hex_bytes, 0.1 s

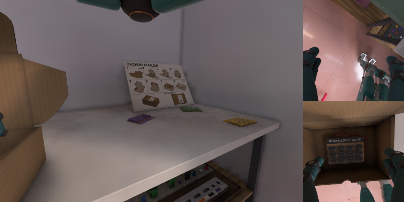R -277 73 134, -5 97 22, 93 -4 37, 119, tips 0 -69 146, 12 68 147, -12 68 147. L -486 41 -150, -6 100 5, 52 -1 85, 126, tips 0 75 145, 12 -74 147, -12 -74 147. Base. Camera 954, 0 18 98, 100 0 0

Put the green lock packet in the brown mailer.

7EE9557FA7F980D8240DC800800800800800800800800800800800800800800800000800800800800800800800800800800800800
